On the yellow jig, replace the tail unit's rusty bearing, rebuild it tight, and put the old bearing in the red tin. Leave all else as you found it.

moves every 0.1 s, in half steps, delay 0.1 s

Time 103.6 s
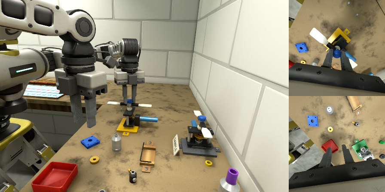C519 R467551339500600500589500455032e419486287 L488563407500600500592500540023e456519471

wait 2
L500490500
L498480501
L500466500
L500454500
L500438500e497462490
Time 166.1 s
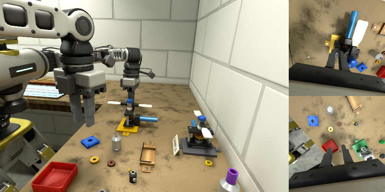C519 R467550339500600500589500455029e421494283 L489571415499600491497491400012e452523482

L498502501500384513500e498492501
L500502500502384512500
L500502500502384512500
L499502498502382512500e498492501
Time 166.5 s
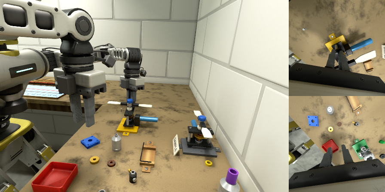C519 R467550339500600500589500455029e421494283 L489571415499600490576495435012e452521482

L499502498502382512500
L499502498502384512500
L500502500502384512500e497490503
L498502501500384513500
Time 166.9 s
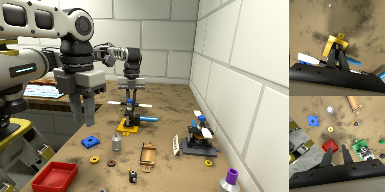C519 R467550339500600500589500455029e421494283 L489571415499600491598503519012e451520482

L498502501502384512500
L500502500502384512500e497492503
L500502500502384512500
L500502500502382512500e499488498
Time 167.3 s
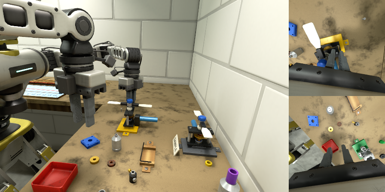C519 R467550339500600500589500455029e421494283 L489571415499600491547509588012e451518482

L500502500502382512500
L500502500501384510500
L500502500501384510500e497488500
L498502501501392510500
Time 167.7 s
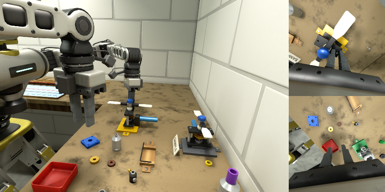C519 R467550339500600500589500455029e421494283 L489571415499600491460508591012e451516481

L498502501501434507500
L499502498500476503500
L499502498
hold
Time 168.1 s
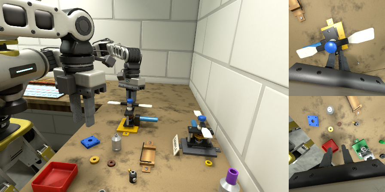C519 R467550339500600500589500455029e421494283 L489571415499600491419505559012e451514481

L499502498498502501488
hold
L500502500500502500500
hold
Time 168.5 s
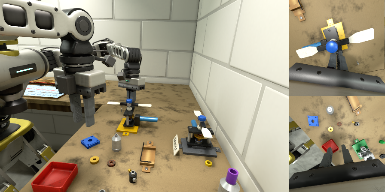C519 R467550339500600500589500455029e421494283 L489571415499600490419505558006e451514481

L500502500499510498500
L500502500499550496500
L500502500499594490500e501508502
L500502500498614488500
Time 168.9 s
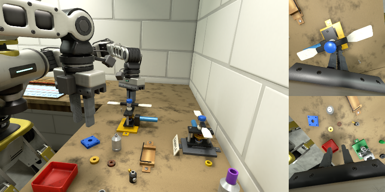C519 R467550339500600500589500455029e421494283 L489571415499600490429506571006e451515481

L500502500498620488500e501508502
L500502500498620488500
L500502500498618488500
L500502500499618490500e502508499
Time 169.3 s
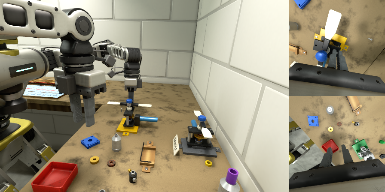C519 R467550339500600500589500455029e421494283 L489571415499600490510510599005e451517482

L500502500499618490500
L500502500498618488500
L500502500498618488500
L500504500498618488500e500508503
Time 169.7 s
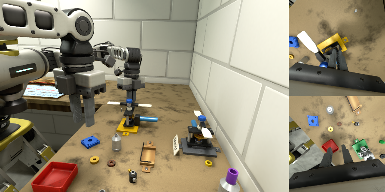C519 R467550339500600500589500454029e421494283 L489571415499600491584506554005e451519482

L500504500498618488500
L500504500499618490500
L500504500499618490500e502508499
L500504500497618490500
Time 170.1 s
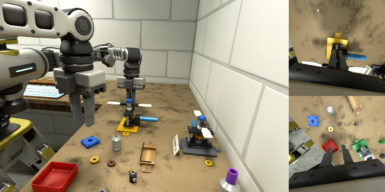C519 R467550339500600500589500455029e421494283 L489571415499600491595498469006e452521482

L500504500497618490500
L501504502498618488500e500502500
L501504502500618487500
L500504500498618488500
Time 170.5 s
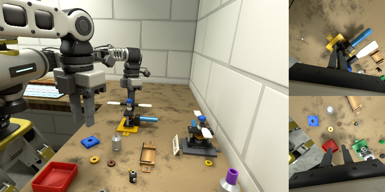C519 R467550339500600500589500454029e421494283 L489571415499600490535492407005e452522482

L500504500498618488500
L502504499498618488500e502508499
L502504499498610491510
L502504499498570494507
